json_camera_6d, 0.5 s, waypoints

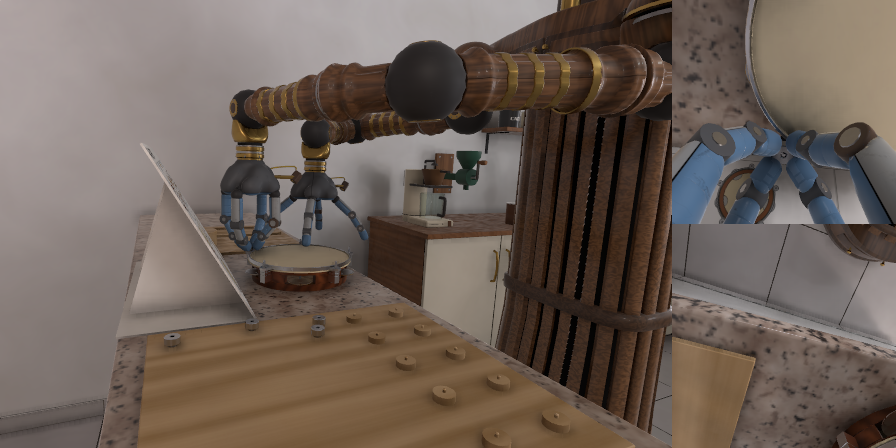R -62 39 1081, -4 99 12, -7 12 -99, 195, tips 0 -137 159, 138 0 162, 0 138 162, -138 0 162. L -190 40 873, -3 99 16, 96 7 -25, 14, tips 0 16 178, 17 0 178, 0 -17 177, -17 0 178. Base. Camera 1121, 3 -99 -16
{"right": {"position": [-0.062, 0.039, 1.081], "rotation": [0.997, 0.043, -0.062, -0.067, 0.118, -0.991], "gripper": 0.195, "thumb": [0.000, -0.137, 0.159], "index": [0.138, 0.000, 0.162], "middle": [0.000, 0.138, 0.162], "ring": [-0.138, 0.000, 0.162]}, "left": {"position": [-0.190, 0.040, 0.873], "rotation": [0.263, -0.144, 0.954, 0.964, 0.074, -0.254], "gripper": 0.014, "thumb": [0.000, 0.016, 0.178], "index": [0.017, 0.000, 0.178], "middle": [0.000, -0.017, 0.177], "ring": [-0.017, 0.000, 0.178]}, "base": [0.000, 0.000, 0.000]}

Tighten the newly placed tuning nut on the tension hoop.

{"right": {"position": [-0.062, 0.042, 1.083], "rotation": [0.997, 0.041, -0.062, -0.068, 0.156, -0.985], "gripper": 0.195, "thumb": [0.000, -0.138, 0.159], "index": [0.139, 0.000, 0.162], "middle": [0.000, 0.132, 0.166], "ring": [-0.138, 0.000, 0.162]}, "left": {"position": [-0.190, 0.039, 0.873], "rotation": [0.930, -0.030, 0.367, 0.366, 0.157, -0.917], "gripper": 0.000, "thumb": [0.000, 0.009, 0.174], "index": [0.007, 0.000, 0.172], "middle": [0.000, -0.008, 0.172], "ring": [-0.006, 0.000, 0.172]}, "base": [0.000, 0.000, 0.000]}
